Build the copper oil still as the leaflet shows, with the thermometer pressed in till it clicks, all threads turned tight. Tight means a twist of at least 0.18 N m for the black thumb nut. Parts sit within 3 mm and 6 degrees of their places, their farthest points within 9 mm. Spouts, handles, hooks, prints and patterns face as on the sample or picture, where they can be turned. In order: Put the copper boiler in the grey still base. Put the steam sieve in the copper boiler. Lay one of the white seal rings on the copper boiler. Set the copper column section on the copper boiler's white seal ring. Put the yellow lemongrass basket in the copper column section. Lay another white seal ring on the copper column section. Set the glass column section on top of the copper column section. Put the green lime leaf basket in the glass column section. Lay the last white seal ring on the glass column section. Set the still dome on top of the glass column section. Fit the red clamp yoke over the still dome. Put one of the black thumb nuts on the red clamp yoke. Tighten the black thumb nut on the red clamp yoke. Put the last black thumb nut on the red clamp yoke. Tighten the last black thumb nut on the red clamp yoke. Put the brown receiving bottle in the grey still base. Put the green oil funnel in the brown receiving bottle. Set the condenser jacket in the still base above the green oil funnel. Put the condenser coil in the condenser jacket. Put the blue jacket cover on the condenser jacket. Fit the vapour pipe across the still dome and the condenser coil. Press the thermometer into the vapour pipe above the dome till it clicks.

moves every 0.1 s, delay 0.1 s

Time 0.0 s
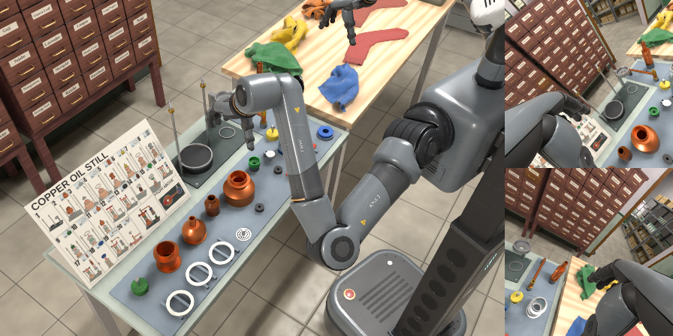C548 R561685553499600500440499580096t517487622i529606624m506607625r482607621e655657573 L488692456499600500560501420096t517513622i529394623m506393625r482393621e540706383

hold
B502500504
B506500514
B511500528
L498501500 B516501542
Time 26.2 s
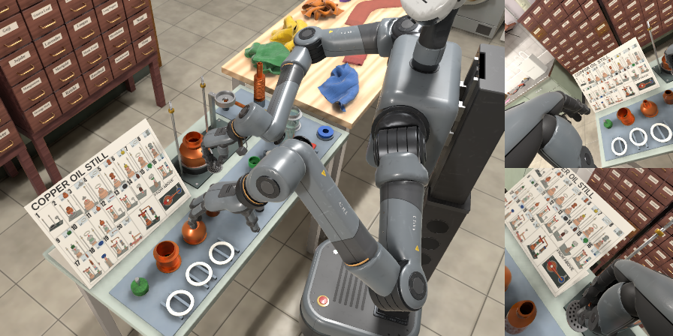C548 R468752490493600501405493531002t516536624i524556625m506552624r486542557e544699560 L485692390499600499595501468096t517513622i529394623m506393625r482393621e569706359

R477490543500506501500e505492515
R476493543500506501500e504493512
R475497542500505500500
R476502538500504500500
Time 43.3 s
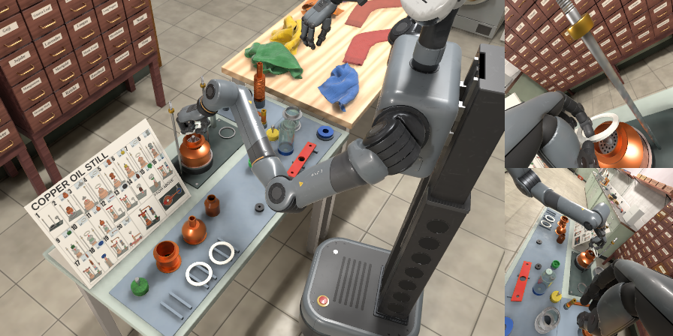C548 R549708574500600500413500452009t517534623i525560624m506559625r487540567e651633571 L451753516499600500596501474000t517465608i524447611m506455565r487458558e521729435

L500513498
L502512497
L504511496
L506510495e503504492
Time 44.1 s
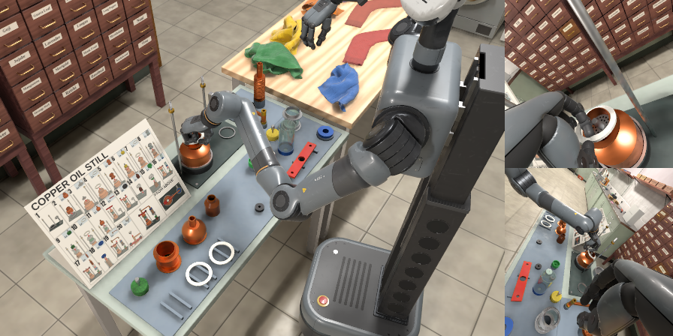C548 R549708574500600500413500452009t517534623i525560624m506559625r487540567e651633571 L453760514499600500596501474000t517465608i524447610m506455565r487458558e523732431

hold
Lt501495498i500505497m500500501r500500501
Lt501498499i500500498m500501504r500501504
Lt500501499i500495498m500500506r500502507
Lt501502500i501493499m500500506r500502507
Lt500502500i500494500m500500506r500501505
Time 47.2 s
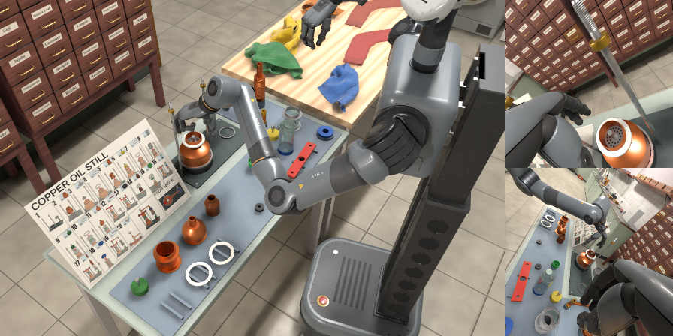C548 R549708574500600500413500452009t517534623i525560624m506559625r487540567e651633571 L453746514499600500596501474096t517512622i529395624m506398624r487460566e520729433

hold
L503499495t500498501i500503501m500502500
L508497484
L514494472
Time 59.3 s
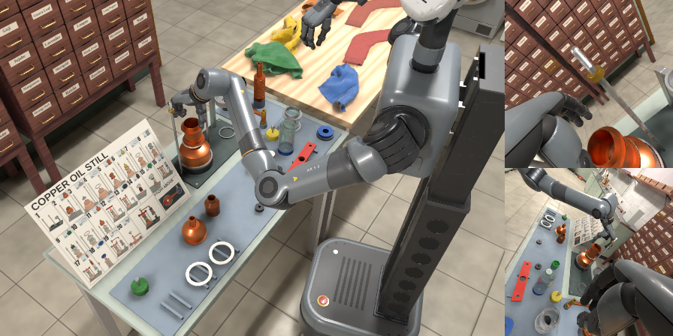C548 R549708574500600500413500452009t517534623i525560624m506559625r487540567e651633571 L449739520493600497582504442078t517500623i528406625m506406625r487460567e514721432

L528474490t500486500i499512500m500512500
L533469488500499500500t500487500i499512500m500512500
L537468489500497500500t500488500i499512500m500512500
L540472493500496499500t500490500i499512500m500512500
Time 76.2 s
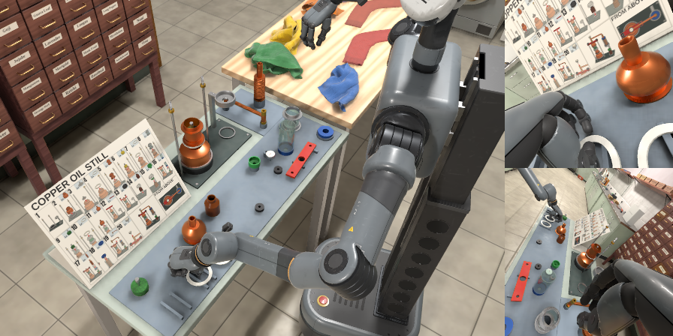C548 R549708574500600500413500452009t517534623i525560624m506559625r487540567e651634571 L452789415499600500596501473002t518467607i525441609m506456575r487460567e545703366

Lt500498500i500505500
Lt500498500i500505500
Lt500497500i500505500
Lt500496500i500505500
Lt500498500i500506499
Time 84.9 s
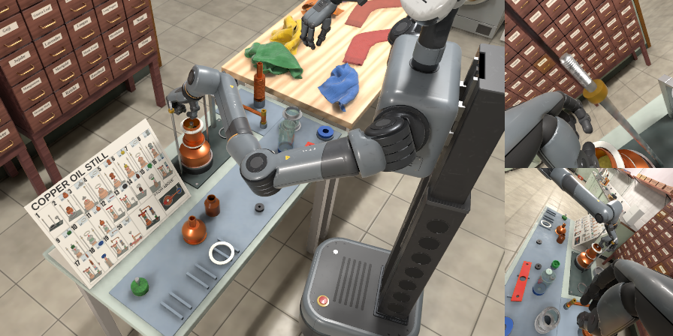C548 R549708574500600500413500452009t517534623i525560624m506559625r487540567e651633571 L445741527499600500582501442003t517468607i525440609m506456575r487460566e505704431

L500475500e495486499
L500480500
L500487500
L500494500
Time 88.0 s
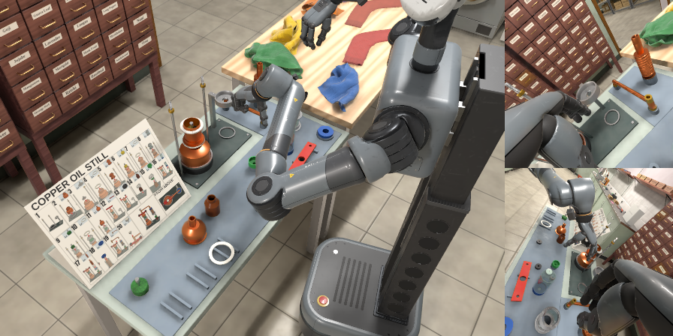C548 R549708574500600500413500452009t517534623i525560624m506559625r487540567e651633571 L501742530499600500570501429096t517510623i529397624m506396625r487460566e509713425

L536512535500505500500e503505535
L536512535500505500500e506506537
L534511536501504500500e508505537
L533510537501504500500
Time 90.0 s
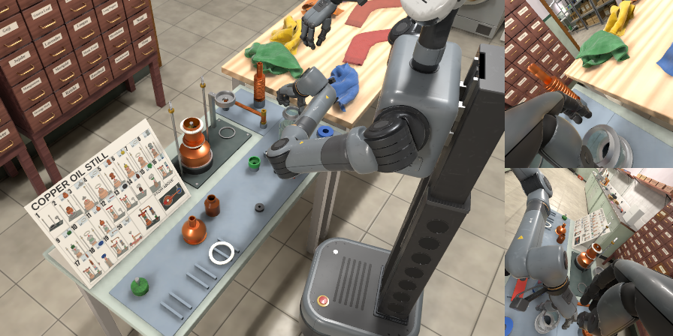C548 R549708574500600500413500452009t517534623i525560624m506559625r487540567e651633571 L533772567499600500557500418088t517506624i528403625m506399625r487460566e522721459

L500517500t500496500i500503500
L500514500t499496500i500504500m500505500
L500508500t499496500i500505500m500505500
Lm500505500
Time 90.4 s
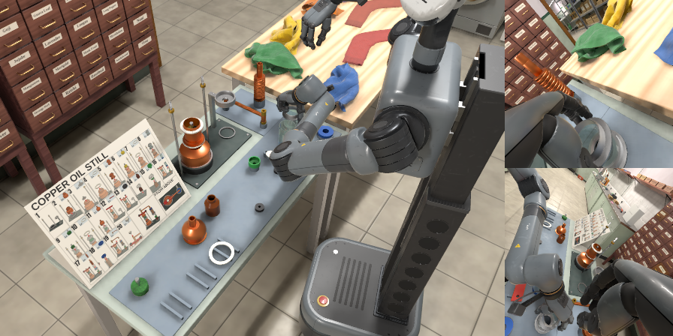C548 R549708574500600500413500452009t517534623i525560624m506559625r487540567e651633571 L533778567499600500557500418079t517502624i528407625m506404625r487460566e523723459

Lt500497500i500504500m500505500
Lt500497500i500504500m500505500
Lt500497500i500505500m500505500
Lt500497500i500504500m500505500
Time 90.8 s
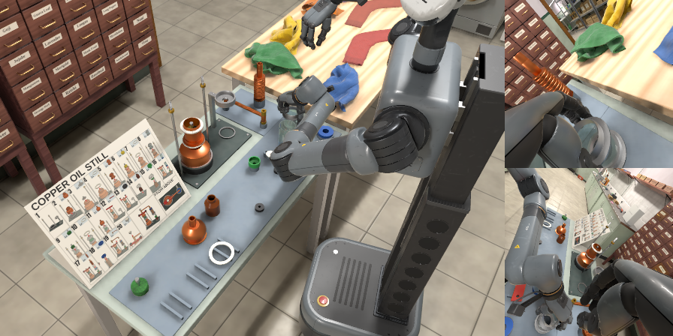C548 R549708574500600500413500452009t517534623i525560624m506559625r487540567e651633571 L533778567499600500557500418068t517497624i527413625m506411625r487460566e524723459

Lt500497500i500504500m500505500
Lt500497500i500505500m500505500
Lt500497500m500505500
Lt500497500i500501500m500505500
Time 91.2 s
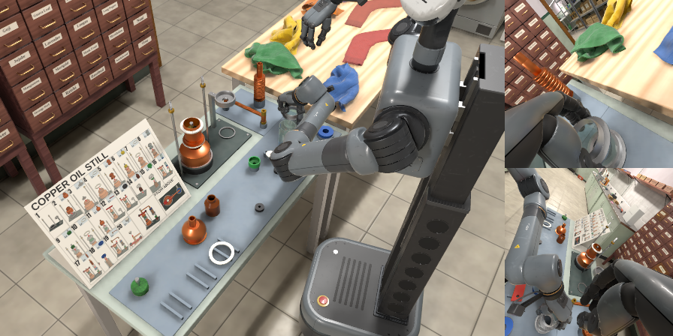C548 R549708574500600500413500452009t517534623i525560624m506559625r487540567e651633571 L533778567499600500557500418060t517494624i527417625m506417625r487460566e524723459

Lt500502500i500499500m500505500
Lm500505500
Lm500505500
Lm500505500
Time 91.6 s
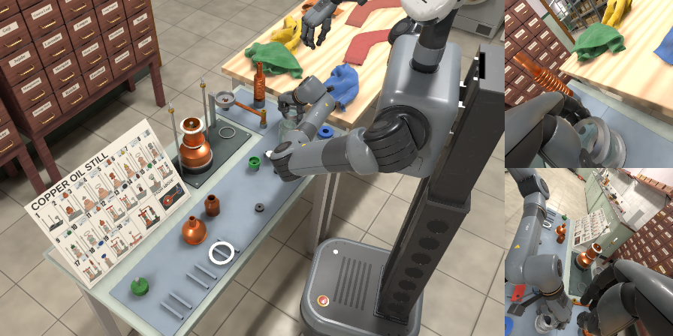C548 R549708574500600500413500452009t517534623i525560624m506559625r487540567e651633571 L533778567499600500557500418060t517496624i527416625m506423625r487460566e524723459

Lt500501500m500506500
Lt500493500i500503500m500503499r500500499
Lt501483500i499507500m500505498r500500497
Lt501476499i499511499m500508497
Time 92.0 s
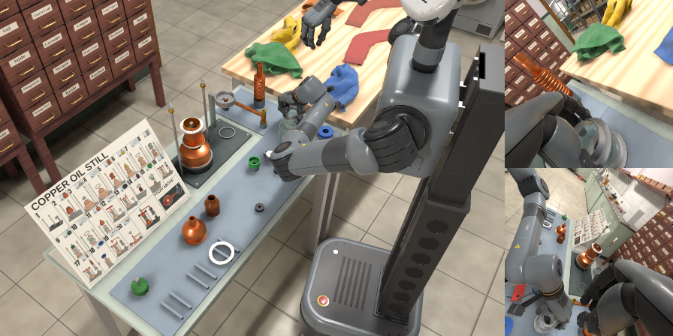C548 R549708574500600500413500452009t517534623i525560624m506559625r487540567e651633571 L533778567499600500557500418056t517494624i527419625m506425625r487460565e524723459

Lt501480499m500510497r500500497
Lt501479498i499511499m500513497r500500497
Lr500500497
Lr500500497
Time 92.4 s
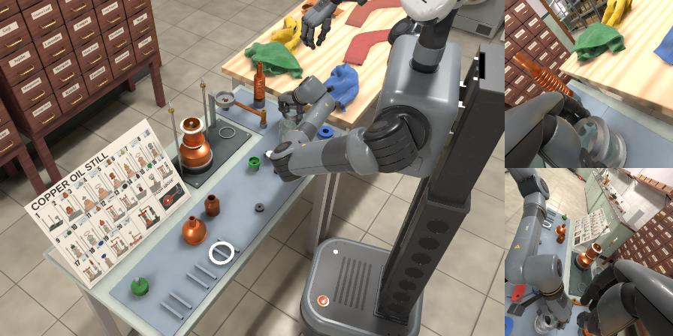C548 R549708574500600500413500452009t517534623i525560624m506559625r487540567e651633571 L533778567499600500557500418052t517491624i527420625m506425625r487460562e524723459

Lm500513496r500500497
hold
hold
L500487500r500499498
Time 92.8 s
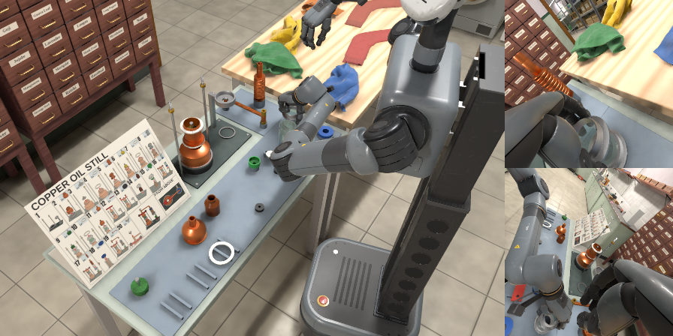C548 R549708574500600500413500452009t517534623i525560624m506559625r487540567e651633571 L533778567499600500557500418052t517491624i527420625m506426625r487460559e524723459

L499473499e492490500
L495462495500499500500e487486497
L489455491500497501500i499510499m500511497r500499499
L484454487500497501500
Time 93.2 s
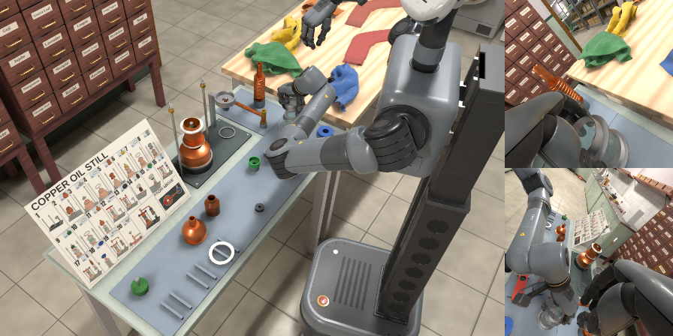C548 R549708574500600500413500452009t517534623i525560624m506559625r487540567e651633571 L530763565498600500558501419049t517489623i526421625m506427624r487459557e519719457

L480457483500498500500
L476461479500498500500
L472465476500497501500e484487479
L470470474499497501500e484487476
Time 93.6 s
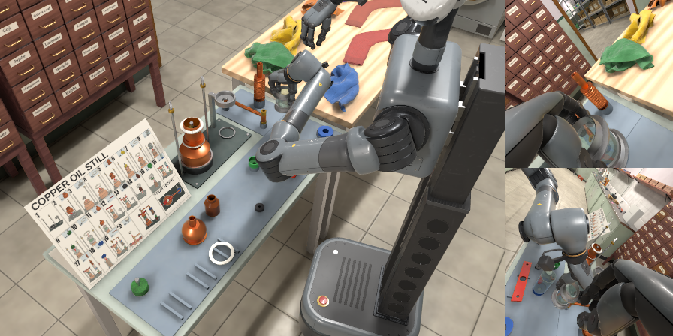C548 R549708574500600500413500452009t517534623i525560624m506559625r487540567e651633571 L522748557498600501561502421049t517489623i526421625m506427624r487458557e514715452

L468474472499498501500e487489473
L467476470500498501500e489490470
L466478470500497500500e491491470
L465480469500497500500e492491470
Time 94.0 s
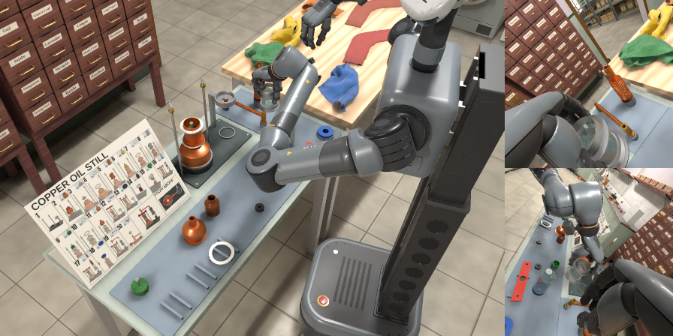C548 R549708574500600500413500452009t517534623i525560624m506559625r487540567e651633571 L508736545497600501564503423049t517489623i526421625m506427624r487458557e508710440

L466482470500497501500e494491470
L465483470499497501500t500483499r500499500
L464483470499498500500
L463484470500498500500
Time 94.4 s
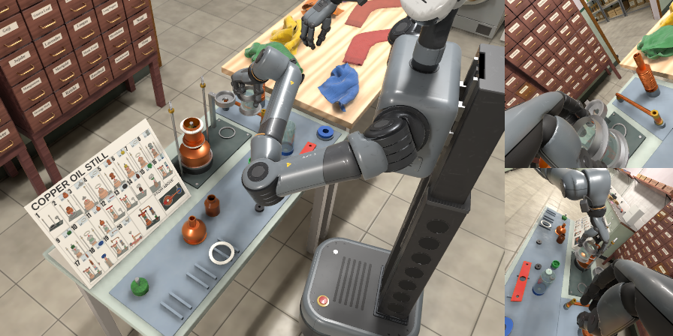C548 R549708574500600500413500452009t517534623i525560624m506559625r487540567e651633571 L490727529496600500567503426049t516489623i526421625m506427624r486457556e506705423

L462485472500497501500
L460487475500497501500
L457489479500498501500
L454495487
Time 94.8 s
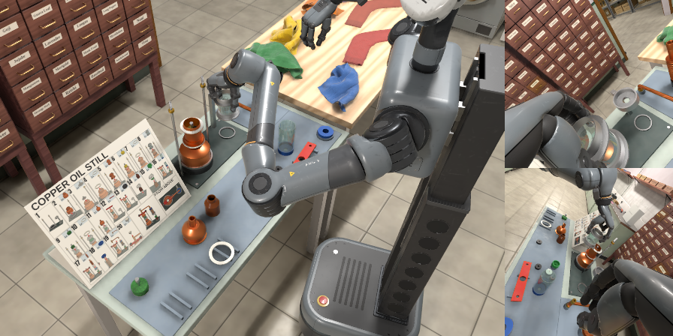C548 R549708574500600500413500452009t517534623i525560624m506559625r487540567e651633571 L472722518495600500570504428049t516489623i526421625m506427624r486457556e506702414

L453501496e496491504
L456509506e495494514
L461514512500499501500e496498520
L475517511
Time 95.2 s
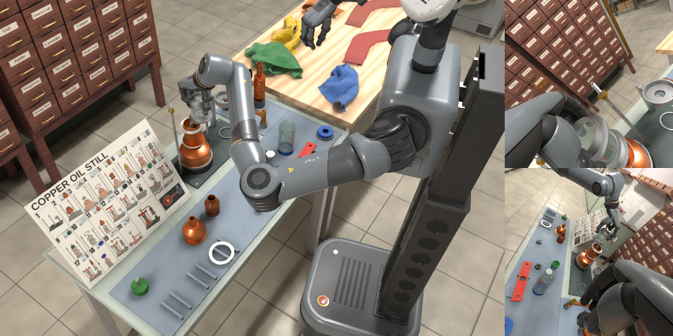C548 R549708574500600500413500452009t517534623i525560624m506559625r487540567e651634571 L453725519495600500570503429049t516489623i526421625m506427624r486457556e504699419

L488517506
L497512502
L500504500500500500500
hold
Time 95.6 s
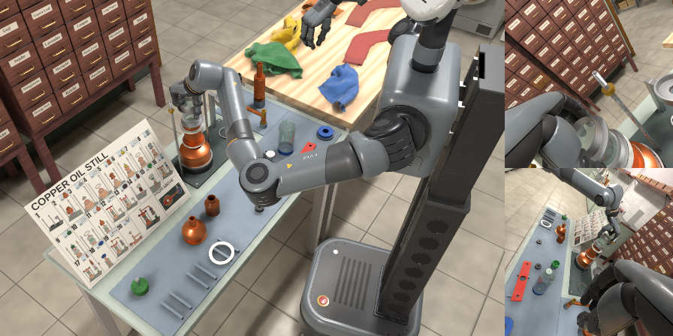C548 R549708574500600500413500452009t517534623i525560624m506559625r487540567e651633571 L449730520494600500570504429049t516489623i526421625m506427624r486457556e504701421

hold
hold
hold
hold
hold
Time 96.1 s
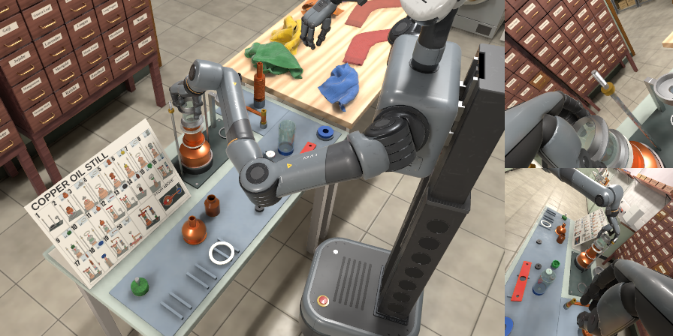C548 R549708574500600500413500452009t517534623i525560624m506559625r487540567e651633571 L449730520495600499570503429049t516489623i526421625m506427624r486457556e504701421

L501499500
hold
Lt502482499
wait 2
L500501500501500502500
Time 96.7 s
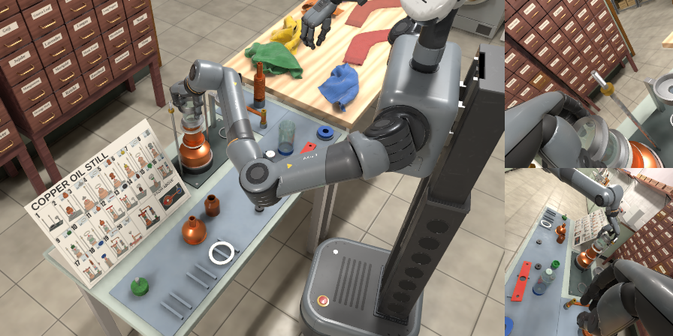C548 R549708574500600500413500452009t517534623i525560624m506559625r487540567e651633571 L449730520495600499570503429049t517489624i526421625m506427624r486457556e504701421

L499503499502500504500
L499505499501500504500
L500505499501500503500
L501505500
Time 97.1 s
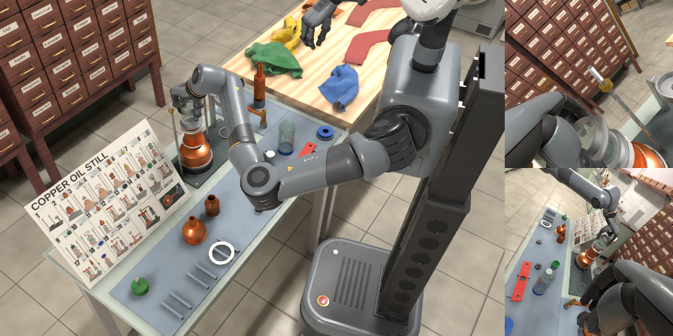C548 R549708574500600500413500452009t517534623i525560624m506559625r487540567e651633571 L449732520489599501570509429049t517489624i526421625m506427624r486457556e505703420

L500505500
L500505500
L500505500
hold
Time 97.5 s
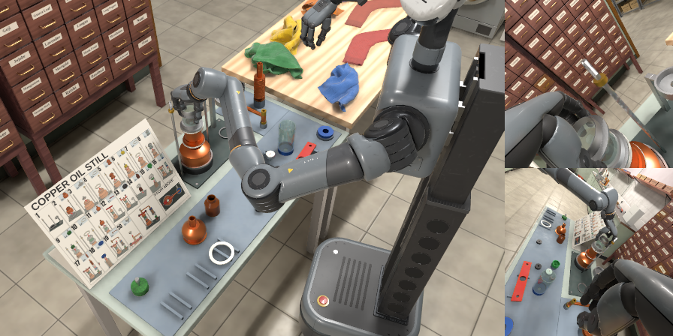C548 R549708574500600500413500452009t517534623i525560624m506559625r487540567e651633571 L449735520489599502570509429049t517489624i526421625m506427624r486457556e506704419

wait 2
Lt501490500i500505500m500506499
Lt500499500i500501500m500501500
Lt500501500i500499500m500499500
L500500499t500501500i500499500m500499500
Lt500501500i500498500m500498500
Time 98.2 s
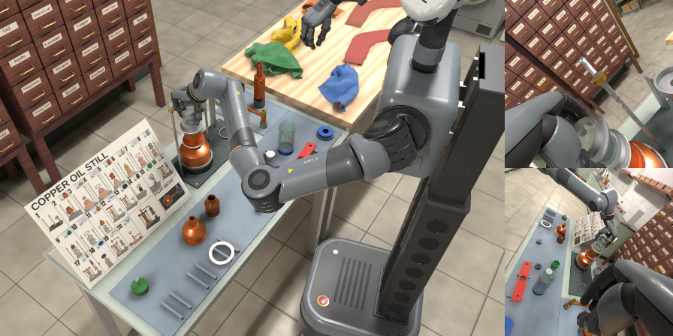C548 R549708574500600500413500452009t517534623i525560624m506559625r487540567e651633571 L449735520489599502570509429054t516492623i527419625m506425625r486457556e506704419

Lt500501500i500498500m500497500
Lt500507500i501492500m500488500r500501503
Lt500513500i501485500m500482500r500502506
Lt500510500i501488500r500503507
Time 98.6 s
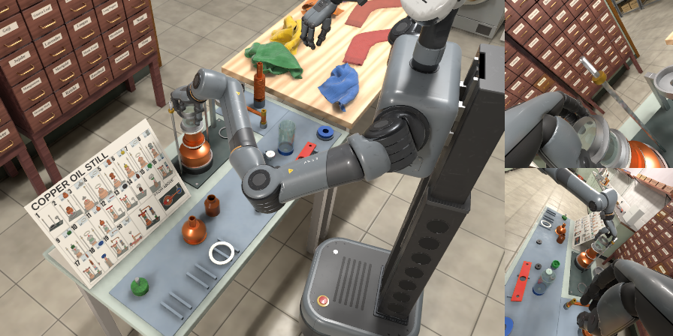C548 R549708574500600500413500452009t517534623i525560624m506559625r487540567e651633571 L449735520489599502570509429069t516499624i527411625m506415625r487458559e506704419

Lt500504500i501495500r500501506
Lt501498500r500500504
Lr500500503
L500494500
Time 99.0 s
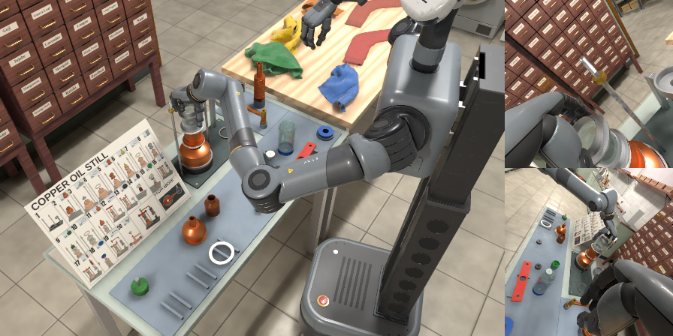C548 R549708574500600500413500452009t517534623i525560624m506559625r487540567e651633571 L449735520489599502570509429079t517502624i528405625m506406625r487460566e506704419

L500483500t500499500
L500476500
L501476500
L500481500
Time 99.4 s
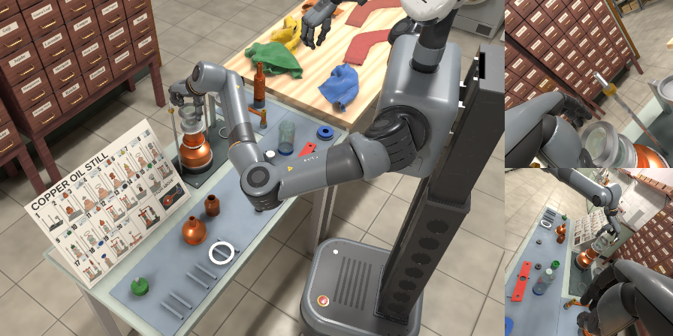C548 R549708574500600500413500452009t517534623i525560624m506559625r487540567e651633571 L449728520489599502570509429078t517501624i528405625m506406625r487460566e505702420

L500491500
hold
hold
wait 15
L506492492t500495500i500504500m500505500
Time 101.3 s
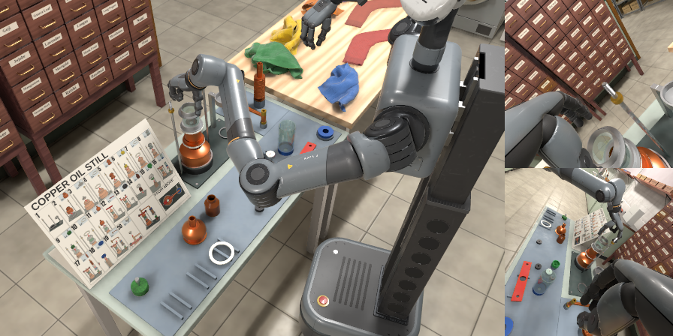C548 R549708574500600500413500452009t517534623i525560624m506559625r487540567e651633571 L449724520489599502570509429078t517501624i528405625m506406625r487460566e504700420

L513483483t500490500i499510500m500510500
L521481472t500489500i499511500m500511500
L525485463t500489500i499511500m500512500e508494462
L519493455500498499500t500490500i499511500m500511500
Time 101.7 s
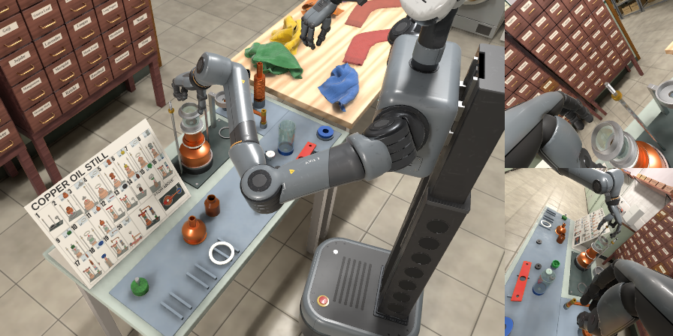C548 R549708574500600500413500452009t517534623i525560624m506559625r487540567e651634571 L456718511489599502570509429059t517491624i527415625m506416625r487460566e506698408

L510501450500496499500t500491500i500504500m500506500
L501509449500496499500t500498500i500505500m500504500
L495513450500496498500t500498500i500503500
L490516451500496498500i500502500m500502500
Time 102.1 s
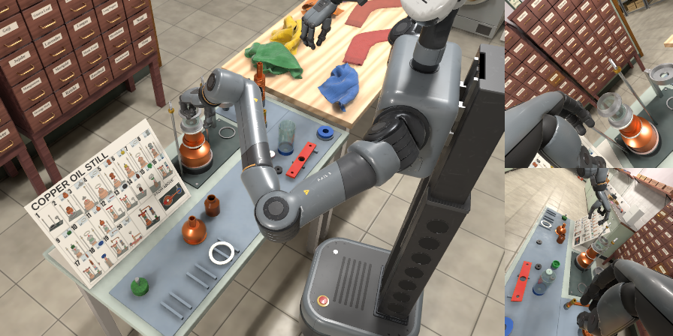C548 R549708574500600500413500451009t517534623i525560624m506559625r487540567e651634571 L459719490489599502574509433043t517483624i526423625m506424625r487460566e516697388

L487518453500496499500t500492499i500505499m500505499r500500499
L486519453500496500500t500499500i500502500m500501500r500500501
L485519454500496499500t500499500i500501500m500499500e523489474
L483520455500496499500r500500501e520487479
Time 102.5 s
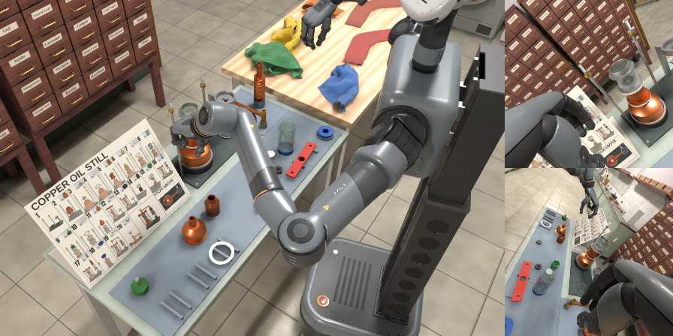C548 R549708574500600500413500452009t517534623i525560624m506559625r487540567e651633571 L454727469490600502578509437036t517479623i526427625m506428625r487460567e527694375

L482520455500496500500i500499500
L482520455500496500500
L481519455500495499500
L480519455500495499500
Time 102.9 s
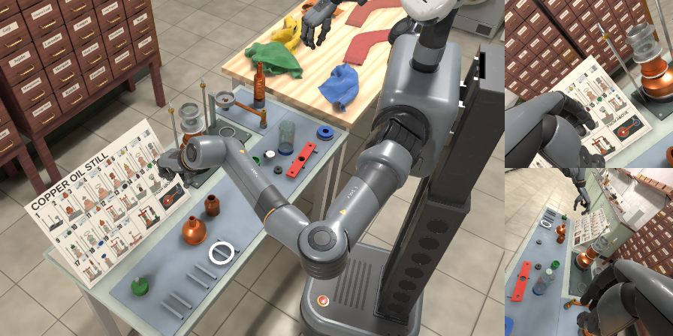C548 R549708574500600500413500452009t517534623i525560624m506559625r487540567e651633571 L447735451491600502581508442038t517480624i526426625m506425625r487460567e533690370

L480519457500496500500
L479519457500496500500
L477519457500496499500
L475518458500496500500
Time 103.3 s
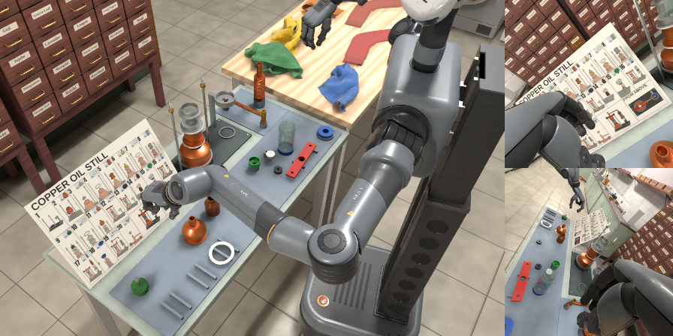C548 R549708574500600500413500452009t517534623i525560624m506559625r487540567e651633571 L438743431492600502585508447038t517480624i526426625m506425625r487460567e537689367

L474518459501496500500
L474520460501496500500
L475523461500496500500
L480530468500496500500
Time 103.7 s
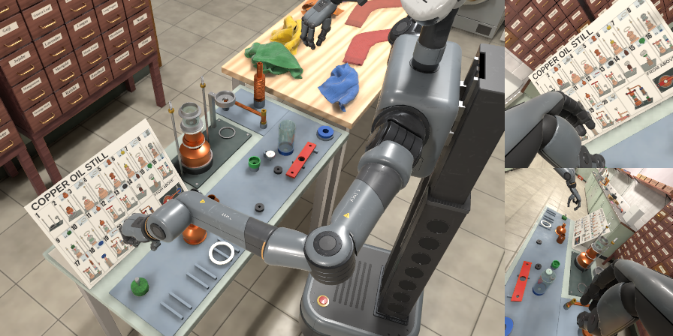C548 R549708574500600500413500452009t517534623i525560624m506559625r487540567e651633571 L426753410493600503588508453038t517480624i526426625m506425625r487460567e534695370

L485534477500496500500
L492532488
L498525496
L500514500
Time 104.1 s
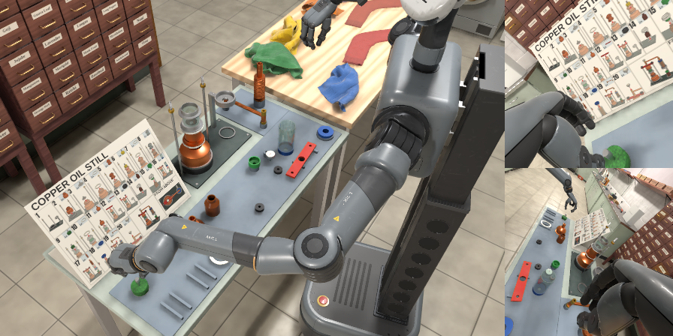C548 R549708574500600500413500452009t517534623i525560624m506559625r487540567e651633571 L420767402493600503590507457038t517480624i526426625m506425625r487460567e531702375

L501505501
hold
hold
hold
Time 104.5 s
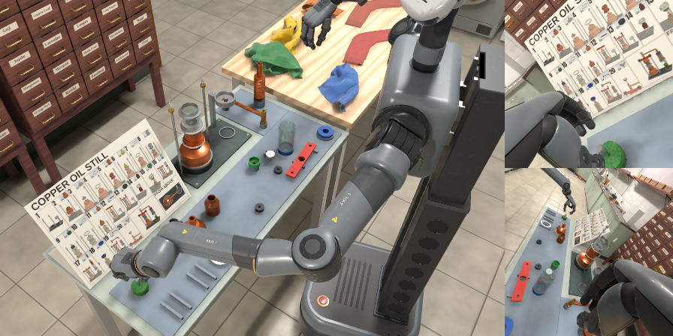C548 R549708574500600500413500452009t517534623i525560624m506559625r487540567e651633571 L420769402493600502590508457038t517480624i526426625m506425625r487460567e531703375

L499508499t500495500i499505500m500506500
L499515499
L500515500t500495500i499506500m500506500
L500512500t500496500i499506500m500506500
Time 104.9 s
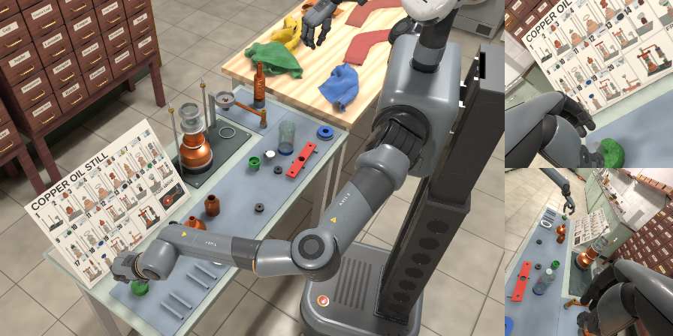C548 R549708574500600500413500452009t517534623i525560624m506559625r487540567e651633571 L420773402493600502590507457030t517476624i526430625m506430625r487460567e530706377

L500507499t500496500i499506500m500506500
Lt500496500i499506500m500506500
Lt500496500i499506500m500506500
Lt500495500i499506500m500506500
